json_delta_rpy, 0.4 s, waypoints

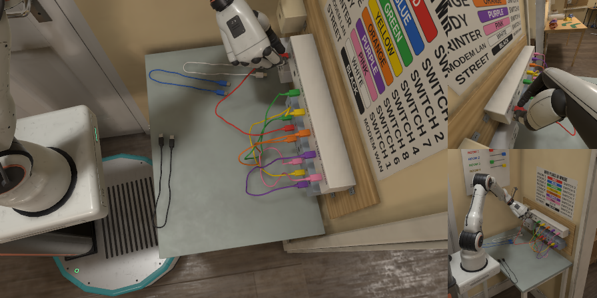R 704 172 244, 64 -1 -77, -10 -99 -6, 0, tips 22 52 176, 23 82 178, 9 64 89, -14 61 80, -31 59 72. Camera 451 -270 920, 7 32 -95, 97 -24 -1

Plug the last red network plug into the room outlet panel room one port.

{"arm": {"position": {"x": 7.2, "y": 1.0, "z": -2.5}, "rotation": {"roll": -0.3, "pitch": -0.2, "yaw": 0.1}, "thumb": {"thumb_x": 3.7, "thumb_y": 23.2, "thumb_z": -8.1}, "index": {"index_x": 3.0, "index_y": -23.0, "index_z": -9.0}, "middle": {"middle_x": -0.4, "middle_y": -0.4, "middle_z": 0.6}, "ring": {"ring_x": -0.6, "ring_y": 0.1, "ring_z": 0.5}, "little": {"little_x": 0.6, "little_y": 0.0, "little_z": 0.0}}}
